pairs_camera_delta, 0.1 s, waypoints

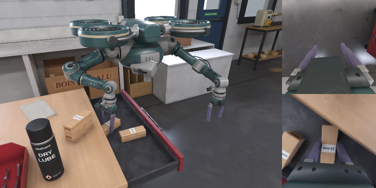R -177 183 961, -11 95 31, -81 -27 52, 45. L 437 140 1092, 1 89 46, -90 21 -38, 80. Camera 1412, -1 -89 -46

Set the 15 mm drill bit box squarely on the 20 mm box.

R: position x=+12 y=-13 z=-10 rotation rx=-0.9 ry=-0.3 rz=-0.1 grip=-10 | L: position x=+0 y=-1 z=+0
